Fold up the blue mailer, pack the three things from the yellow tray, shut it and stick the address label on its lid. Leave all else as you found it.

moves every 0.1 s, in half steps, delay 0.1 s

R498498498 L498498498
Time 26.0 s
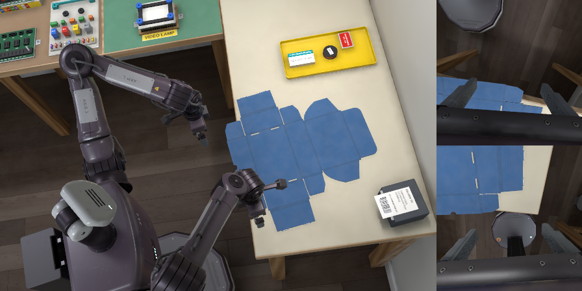C566 R478842342500600500530500405110e445737276 L434854414500600500470500595110e364760427

R498494498 L498494498
R498486498e501490504 L498484498e504486501
R498472498e503474505 L498472498e504472501
R499462496e503464505 L498462498e506460501
R499454496e502460502 L497452495e502456498
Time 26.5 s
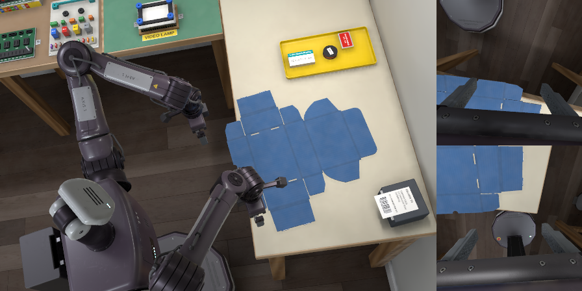C566 R478836342500600500530500405110e444732276 L434848414500600500470500595110e364755427

R498446498e498458502 L496446497e501454496
R498450498e500460502 L498450498e502456498
R498458498e501462504 L498458498e506458501
R498460498e503462505 L498460498e506458501
R499460496e503462505 L498458498e504458501
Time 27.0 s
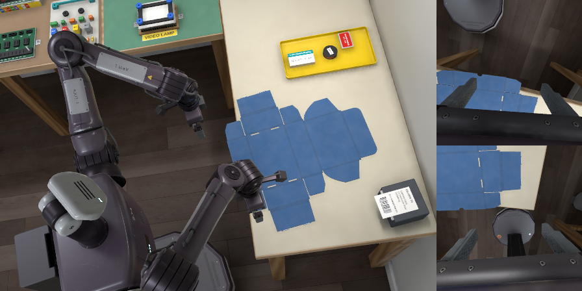C566 R478823342500600500530500405110e444720275 L434836414500600500470500595110e363743426

R499460496e501462504 L499458496e504458501
R499460496e501462504 L499458496e506460501
R496458497e501462504 L498458498e504458501
R496458497e503462505 L498458498e504458501
R498458498e503462505 L498458498e504458501
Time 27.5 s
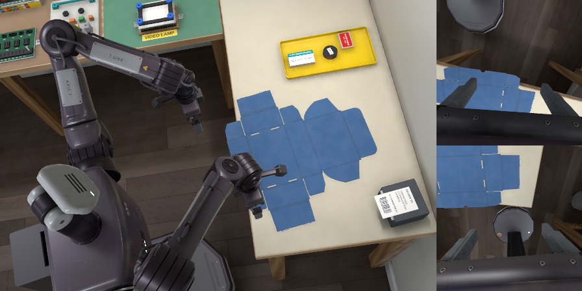C566 R478812342500600500530500405110e444708275 L434824414500600500470500595110e363732426

R498460498e503462505 L498458498e504458501
R499462496e503464505 L496462497e506458501
R499472496e507466507 L497470495e508462503
R499484496e507480507 L499484496e508476503
L498494498
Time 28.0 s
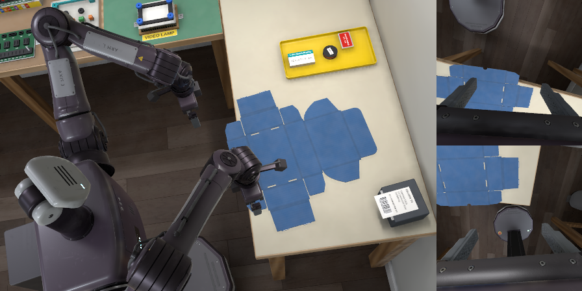C566 R478804342500600500530500405110e445699276 L434816414500600500470500595110e364722427

hold
L498496498
R498496498
hold
B501502499
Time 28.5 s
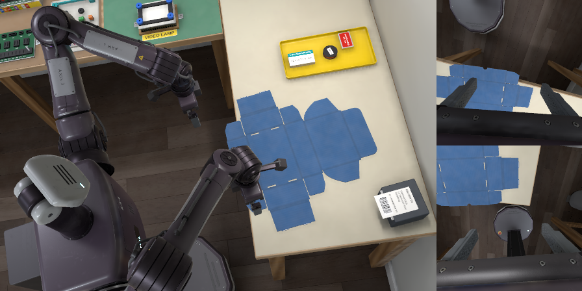C566 R478804342500600500530500405110e445699276 L434816414500600500470500595110e364722427

B503508497
B507517494
B511526491
B514534488
B516540486
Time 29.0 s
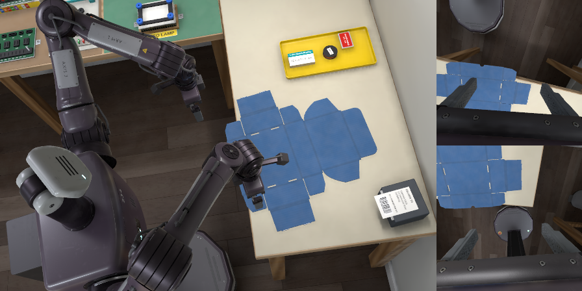C566 R480804350500600500528500404110e445699286 L438816423500600500472500596110e368722438

B518545484
B520549482
B521551481
B522551481
B521550482
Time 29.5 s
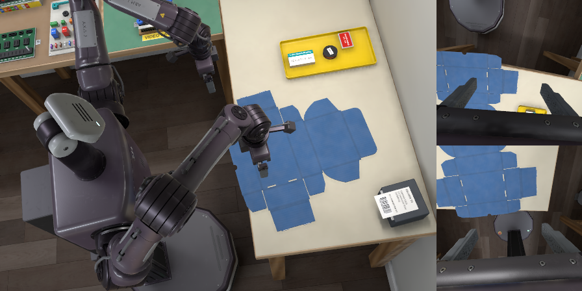C566 R486804373500600500521500402110e447699310 L449816449500600500479500598110e380722468

B520548483
B518545484
B516539486
B513532488
B510525491
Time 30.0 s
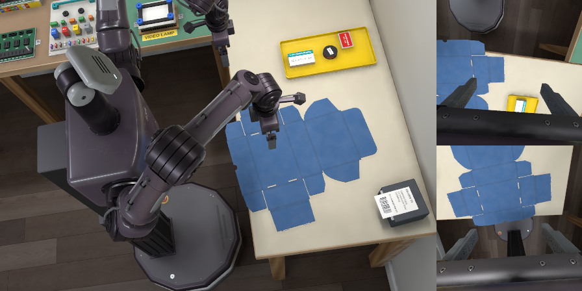C566 R492804392500600500515500401110e449699330 L460816470500600500485500599110e392722492

B507517494
B503508497
hold
hold
hold
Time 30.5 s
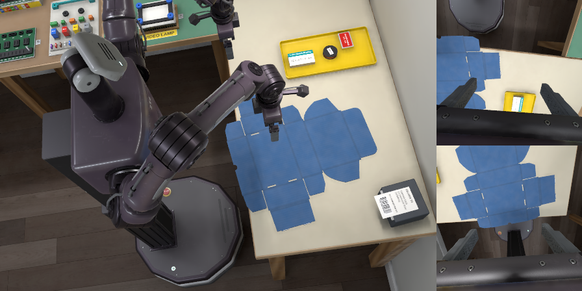C566 R493804394500600500514500401110e450699334 L462816472500600500486500599110e395722497

hold
hold
hold
hold
hold
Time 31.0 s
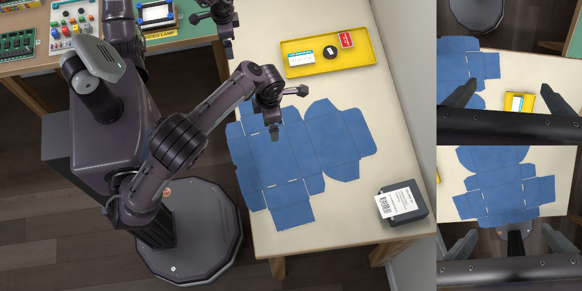C566 R494804395500600500514500401110e450699335 L462816473500600500486500599110e395722497

hold
hold
hold
L499500504498500500500
L499502506496498497500
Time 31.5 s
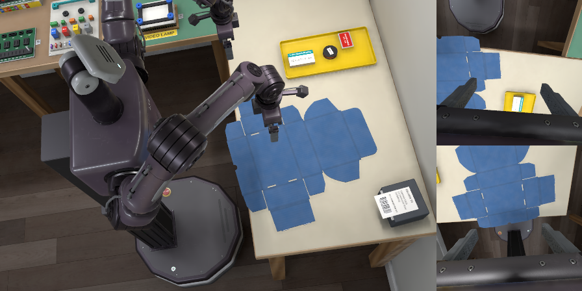C566 R494804394500600500514500401110e450699335 L462816473500600499486501599110e395722497

L499504508497498495500
L498506512495498495500
L498510514493496495500
L500514514491496494500
L502520514489498492500
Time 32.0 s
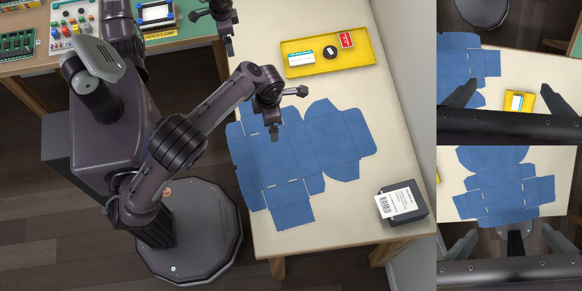C566 R493804395500600500514500401110e450699334 L462819477505600493483508598110e389729500

L502524511487500492500e479548519
L503530505485502491500e483558519
L505538497483504491500e487564518
L508544489483508491500e493568517
L512548478483512491500e501576516
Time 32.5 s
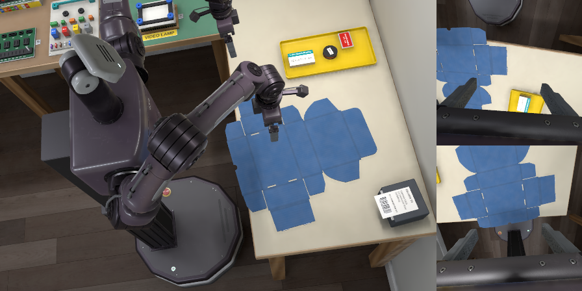C566 R493804395500600500514500401110e450699334 L464829478512597478488524596110e384744505

L516552464483516491500e512582514
L520554453485520491500e524584514
L524556441487524492500
L528554430487528492500e548576504
L527552421489532492500e557568497
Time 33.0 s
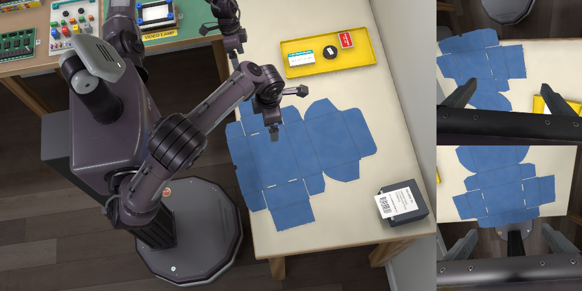C566 R494804395500600500514500401110e450699334 L471845465513591461510538592110e391766507

L532544418493536491500e566556493
L526544415497540491500e573548488
L526538419502544490500e580538483
L523534425506546489500e587526478
L522530433510546489500e585512476
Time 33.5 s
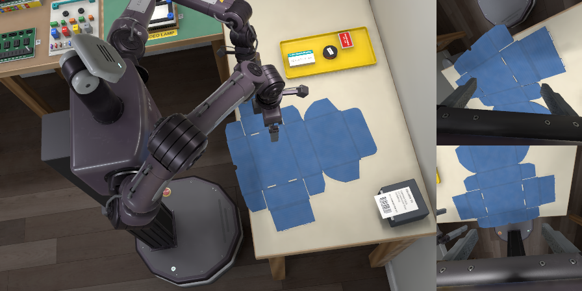C566 R494804395500600500514500401110e450699334 L479856443504590456548537580110e411777504

L520526444514546490500e586500472
L519524457516546490500e582490469
L519520469518544489500e576482468
L519516483522540490500e570474467
L519512495522538491500e565470466
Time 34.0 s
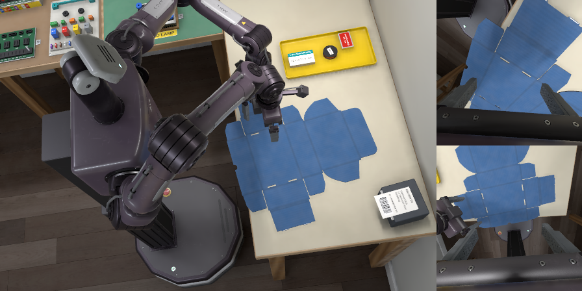C566 R494804395500600500514500401110e450699334 L485863433496596471580520556110e433774496

L522508504522534491500e556468467
L523504510522530491500e548472468
L522500516522528491500e541470470
L519498517519524493500e537472472
L517494517517518495500e531478475
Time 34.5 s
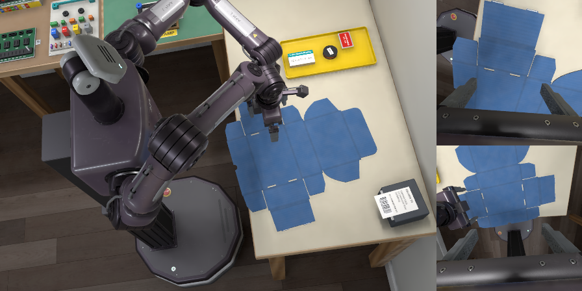C566 R494804395500600500514500401110e449699334 L492865436498600492594505533110e444765488

L514494514513514496500e524482480
L509496510511510498500e515486484
L505496505507506497500
hold
hold
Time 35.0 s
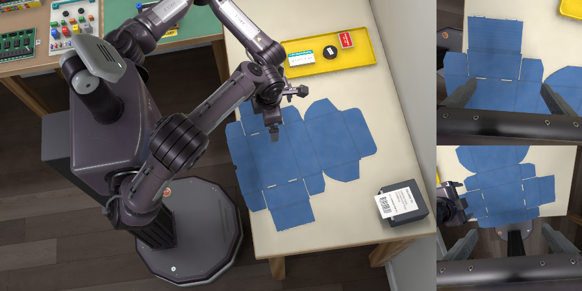C566 R494804395500600500514500401110e450699335 L495864439500600500597500525110e447762485

hold
hold
hold
L495498495
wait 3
R506516489500536500460
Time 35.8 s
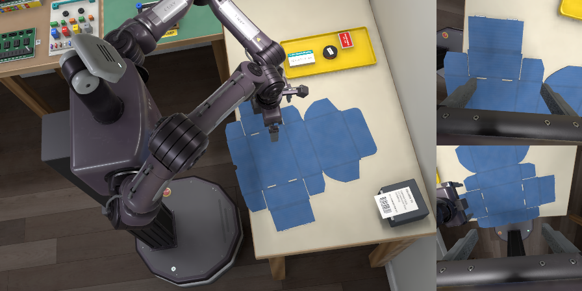C566 R494804395500600500514500401110e450698335 L494864439500600500597500525110e447762485

R516532478500572500460
R523538473500586500460
R523538473500586500460
R520538475502586500460e553550472
R518538477500584498460e552552470
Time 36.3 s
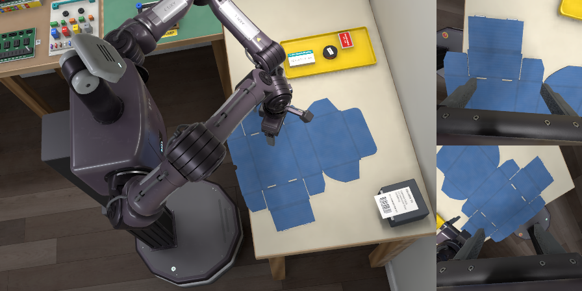C566 R499813389499600500448500414071e462707329 L494864439500600500597500525110e447762485

R518536475500584500460e542546479
R518536477500586500460 L498496498
R518538477500586500463
R520536477500584498500
R520536475500584498500
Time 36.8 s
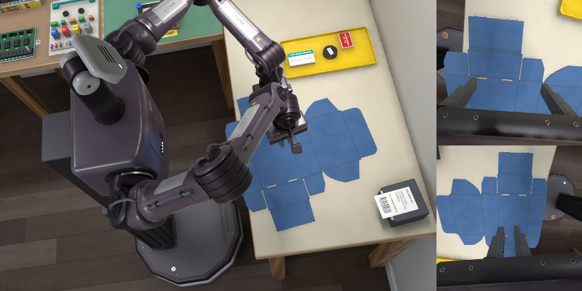C566 R505823384500600501402500479001e472719323 L494864439500600500597500525110e447762486

R521538473500586500500
R520538475500586500500
R520538475500586500500
R518536477500584500500
R518536477500584498500e518540491
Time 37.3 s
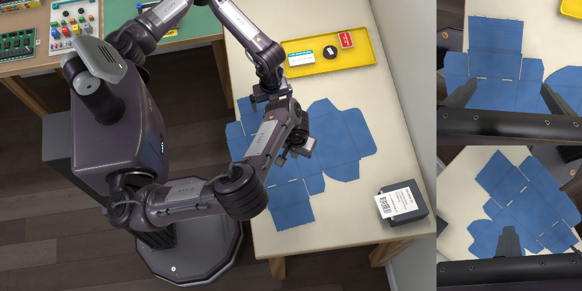C566 R511834377500600500418499558000e478731317 L494864439500600500597500525110e447762486

R520536475500586498500e516540490
R520538475500586500500e516544490
R520538477500586500500
R520538477500586500500
R518536477500584500500
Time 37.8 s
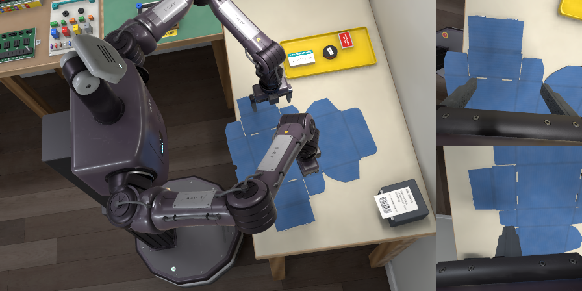C566 R517845371500600500487500599000e482743313 L494864439500600500597500525110e447762486

R518536475500584500500
R520536477500586500500
R520536477500586500500
R520538477500586498500e504538501
R518538475500586498500
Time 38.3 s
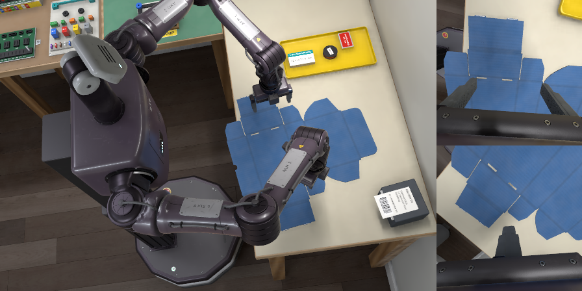C566 R524855365500600500563500577000e484754310 L494864438500600500597500525110e447762486

R518536477500584500500
R518534479500578500500
R511520486500548500500
R503504494500516500500
hold
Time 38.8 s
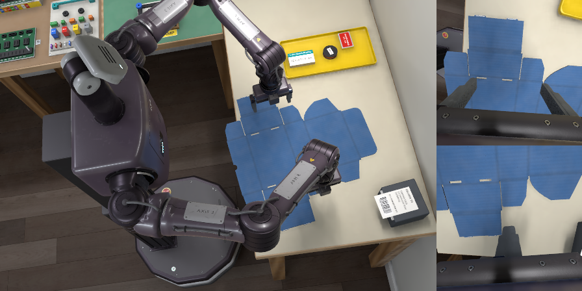C566 R528864360500600500597500526000e484762309 L494864438500600500597500525110e447762486

R496498499
hold
hold
R496498497
hold
hold
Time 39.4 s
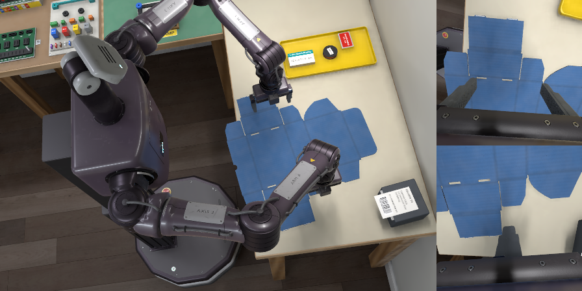C566 R528864360500600500597500526000e484762309 L494864438500600500597500525110e447762486

hold
R500534500500528500500 L509518471490500498470
R502572500500554500500 L521536445481500495500
R504590501500560500500 L525544435477500494500e515530480
R506586501500558498500 L527544436475500494500
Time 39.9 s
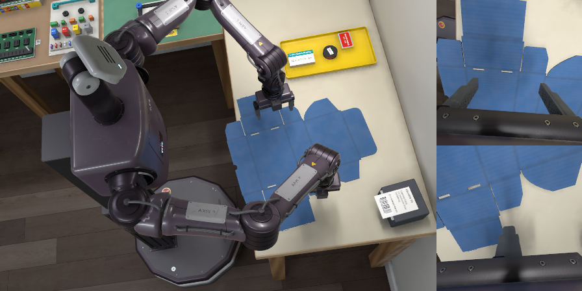C566 R529876360500600500600501494000e484772313 L498870429503599488597500525090e449767483

R502574498500542498500 L525542435477500492500
R498560500500522500500 L523542435477500492500
R498540500 L523540435475500494500
R498522500 L522540441477500494500
R498508498500500498500 L515540460485498495500
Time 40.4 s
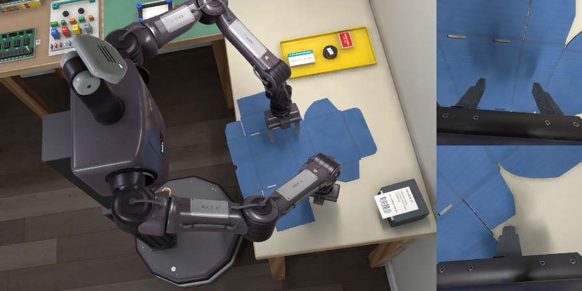C566 R530891360500600500596500474000e482782319 L506882412508594467597501525080e451778478

L505538481
L501530494498500498500
L500524500
L500520500
L498520500
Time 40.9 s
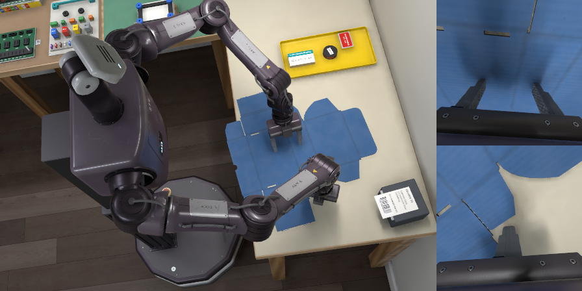C566 R530891360500600500596500473000e482782319 L507889410510593464597500526080e452783475

hold
L498520500
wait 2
R495504507
R491502515
R491500517
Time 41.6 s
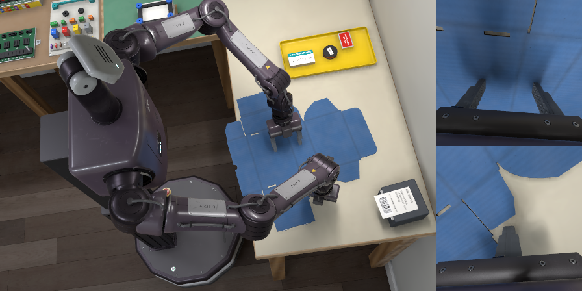C566 R530891361501600500596499473000e482783320 L507889410510593464597500526080e452784475

R494498511
R497494504
R500490502504500501500
R500488502510500504500
R499486504515500505500
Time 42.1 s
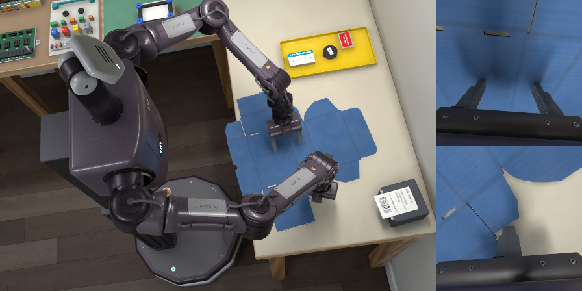C566 R529890362500600501596500473000e482782318 L507889410510593464597500526080e452783475

R499486504521500506500
R499484506527500507500
R497484506529502509500
R496482510531504509500
R496484513533504510500
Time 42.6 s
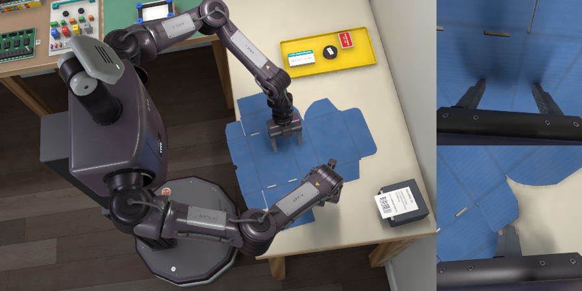C566 R529886363494597524596513473000e480782307 L507889410510593464597500526080e452783475

R495484517531504509500e494506475
R494482523519502507500e498498489 Le506506489
R493482531
R492482535
R490484537
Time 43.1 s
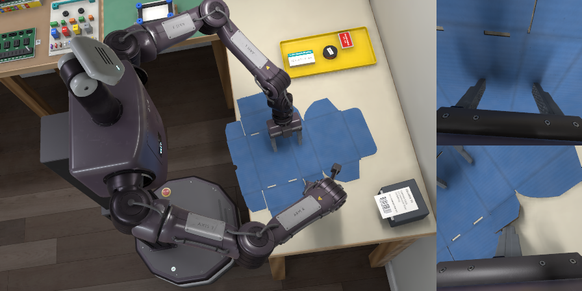C566 R527881369489591541594523475000e480782304 L507889410510593464597500526080e452783475

R490486537
R490490537
R489496539
R489504543
R489514541
